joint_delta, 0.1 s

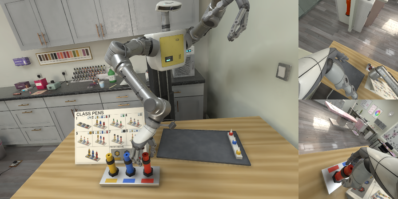R joints 77 63 -109 66 -108 68 -62, 641 -546 102, -1 0 -100, 4 -100 0, 47, tips 13 19 134, 25 82 136, 7 82 135, -11 43 70. L joints 111 2 -31 32 71 -101 81, 694 -204 586, -43 -54 -73, -79 -17 59, 104, tips 9 10 133, 25 -112 135, 6 -113 135, -11 -113 131. Torso joints 893. Base. Camera 1109 -708 593, -83 38 -40, 46 88 -12

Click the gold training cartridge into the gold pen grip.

R513511501514502511497500t500499500i500500500m500500500r500500500 L499501500504500499502500 B500500500
